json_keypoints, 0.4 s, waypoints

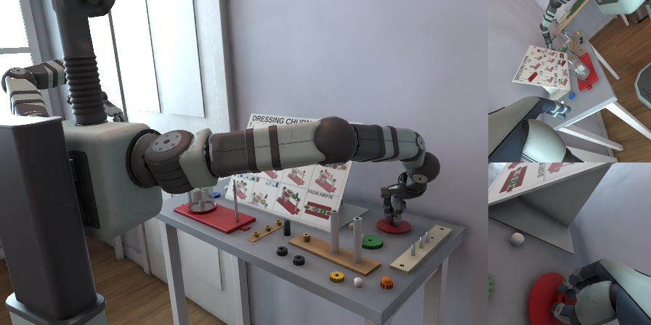R 493 -544 25, 3 2 -100, 82 57 4, 12, tips 13 27 104, 20 51 105, 5 53 105, -8 34 51. L 419 379 229, -1 -1 -100, -17 98 -1, 81, tips 12 11 103, 20 -90 104, 5 -89 105, -8 -34 55. Base. Camera -477 -715 469, 81 51 -27, 52 -85 -7
{"right": {"points": [489.0, -546.0, 144.9, 480.0, -552.9, 24.4, 506.3, -534.4, 25.6], "thumb": [12.9, 27.1, 104.1], "index": [20.1, 50.6, 105.2], "middle": [5.0, 53.1, 105.1], "ring": [-8.3, 33.8, 51.3]}, "left": {"points": [419.8, 380.0, 348.9, 410.4, 428.5, 228.6, 427.9, 329.5, 229.3], "thumb": [12.3, 10.5, 103.2], "index": [20.3, -89.6, 104.1], "middle": [5.0, -89.4, 105.3], "ring": [-8.3, -33.7, 55.3]}, "base": [0.0, 0.0, 0.000]}

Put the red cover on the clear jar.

{"right": {"points": [486.1, -543.0, 162.2, 482.0, -546.4, 41.9, 498.2, -534.7, 42.7], "thumb": [13.6, 36.2, 101.3], "index": [19.2, 45.6, 103.2], "middle": [4.8, 47.0, 103.0], "ring": [-8.3, 33.8, 49.3]}, "left": {"points": [419.9, 380.0, 348.9, 410.5, 428.4, 228.5, 428.0, 329.3, 229.4], "thumb": [12.8, 10.4, 103.4], "index": [20.2, -90.4, 104.4], "middle": [4.9, -89.6, 105.3], "ring": [-8.2, -33.6, 55.1]}, "base": [-0.1, -0.1, 0.000]}
